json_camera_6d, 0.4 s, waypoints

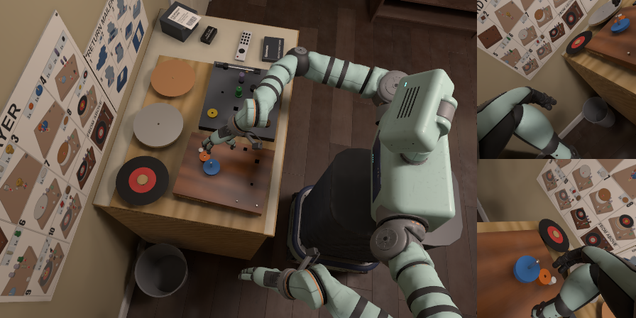R -58 -33 1045, -5 39 92, -99 12 -10, 62, tips 13 2 105, 20 76 106, 5 77 105. L 61 307 855, -4 39 92, 99 16 -2, 81, tips 13 10 103, 18 -89 104, 3 -90 105. Base. Camera 1095, 4 -39 -92
{"right": {"position": [-0.058, -0.033, 1.045], "rotation": [0.146, 0.915, -0.376, -0.988, 0.117, -0.099], "gripper": 0.062, "thumb": [0.013, 0.002, 0.105], "index": [0.020, 0.076, 0.106], "middle": [0.005, 0.077, 0.105]}, "left": {"position": [0.061, 0.307, 0.855], "rotation": [0.155, -0.907, 0.391, 0.987, 0.159, -0.022], "gripper": 0.081, "thumb": [0.013, 0.010, 0.103], "index": [0.018, -0.089, 0.104], "middle": [0.003, -0.090, 0.105]}, "base": [0.000, 0.000, 0.000]}

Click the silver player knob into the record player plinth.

{"right": {"position": [0.031, -0.135, 1.091], "rotation": [0.261, 0.895, -0.361, -0.965, 0.227, -0.133], "gripper": 0.062, "thumb": [0.013, 0.002, 0.105], "index": [0.020, 0.075, 0.106], "middle": [0.005, 0.077, 0.105]}, "left": {"position": [0.061, 0.306, 0.855], "rotation": [0.155, -0.907, 0.393, 0.987, 0.159, -0.022], "gripper": 0.081, "thumb": [0.013, 0.010, 0.103], "index": [0.018, -0.089, 0.104], "middle": [0.003, -0.090, 0.105]}, "base": [0.000, 0.000, 0.000]}
